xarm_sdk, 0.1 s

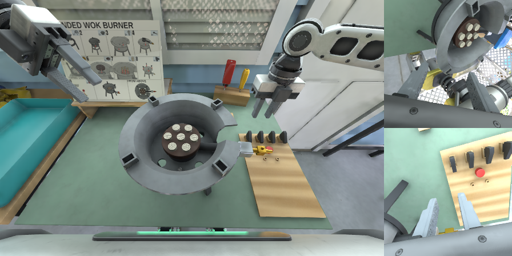R 412 -229 191, -9 1 -100, -3 -100 -1, 32. L 349 225 333, -33 -59 -74, 0 -78 63, 62. Base. Head 0 52. Camera 115 0 495, 62 0 -79, 0 -100 0
right.set_servo_cartesian([411.8, -229.3, 191.5, -179.5, 5.2, -1.8])
right.set_gripper_position(249)
left.set_servo_cartesian([349.3, 225.0, 332.8, 139.6, 15.1, -12.3])
left.set_gripper_position(481)
base.move(0.0, 0.0, 0.0)
head.move(0.0, 52.0)

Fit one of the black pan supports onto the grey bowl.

right.set_servo_cartesian([429.1, -246.5, 132.0, -179.9, 1.7, -1.0])
left.set_servo_cartesian([349.4, 225.1, 333.5, 139.6, 15.1, -12.3])
base.move(0.0, 0.1, 0.0)
head.move(0.1, 51.9)
